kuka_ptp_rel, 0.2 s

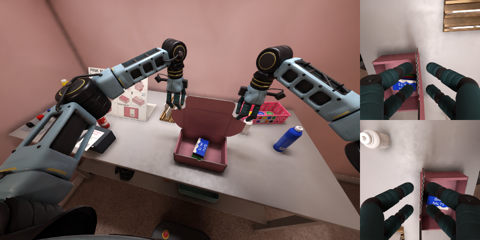R joints 92 27 -75 71 88 -104 -135, 559 -144 232, -1 3 -100, -100 1 1, 17, tips 19 -16 131, 19 17 131, -19 17 131, -19 -18 131. L joints 94 26 -79 69 -90 103 37, 565 145 232, -1 -3 -100, 99 -10 -1, 17, tips 19 16 131, 19 -17 131, -19 -17 131, -19 17 131. Torso joints 671. Base. Head 14 45. Camera 134 20 574, 69 18 -71, 25 -97 0

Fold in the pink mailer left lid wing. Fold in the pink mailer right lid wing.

R: PTP_REL {A1 -1.56, A2 0.59, A3 -0.32, A4 1.27, A5 -0.76, A6 1.37, A7 1.75}
R: GRIP(8.7)
R: SET_thumb({thumb_x 0.0, thumb_y 3.3, thumb_z 0.0})
R: SET_index({index_x 0.0, index_y -2.8, index_z 0.0})
R: SET_middle({middle_x 0.0, middle_y -3.8, middle_z 0.0})
R: SET_ring({ring_x 0.0, ring_y 2.3, ring_z 0.0})
L: PTP_REL {A1 -1.33, A2 0.69, A3 -0.42, A4 1.23, A5 -0.58, A6 -1.36, A7 0.83}
L: GRIP(9.3)
L: SET_thumb({thumb_x 0.0, thumb_y -3.3, thumb_z 0.0})
L: SET_index({index_x 0.0, index_y 2.9, index_z 0.0})
L: SET_middle({middle_x 0.0, middle_y 2.8, middle_z 0.0})
L: SET_ring({ring_x 0.0, ring_y -2.9, ring_z 0.0})
